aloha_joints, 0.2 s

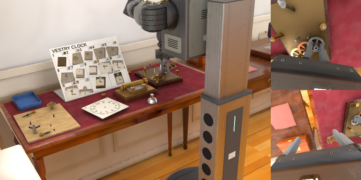R joints 111 53 -111 130 -79 7 165, 412 -336 228, 0 0 -100, 0 100 0, 110. L joints 90 -16 -118 79 -62 5 -23, 449 -81 65, 0 0 -100, -50 -87 0, 22. Torso joints 767. Base. Camera -1063 1053 738, 79 -48 -39, -54 -84 -5
[1.563, -0.277, -2.059, 1.383, -1.087, 0.080, -0.410, 0.20, 1.934, 0.923, -1.929, 2.261, -1.385, 0.127, 2.882, 1.00, 0.767, 0.000, 0.000, 0.000]

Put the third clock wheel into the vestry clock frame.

[1.563, -0.278, -2.059, 1.383, -1.087, 0.080, -0.410, 0.23, 1.934, 0.923, -1.929, 2.260, -1.384, 0.127, 2.882, 1.00, 0.767, 0.000, 0.000, 0.000]
